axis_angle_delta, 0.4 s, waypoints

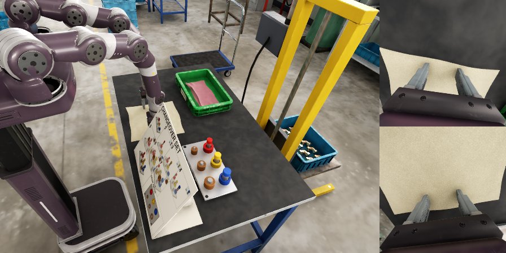R 440 -51 814, 0 0 -100, 98 -18 0, 65. L 476 158 814, 0 0 -100, 98 -18 0, 65. Base. Camera 174 -831 1660, 36 62 -70, 89 -46 5

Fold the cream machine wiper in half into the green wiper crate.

right position: -0.1 0.0 -0.6; gripper: 6.5
left position: 0.0 0.0 -0.4; rotation: -0.22 -0.92 -0.33 0.1
base: 0.0 0.0 0.0
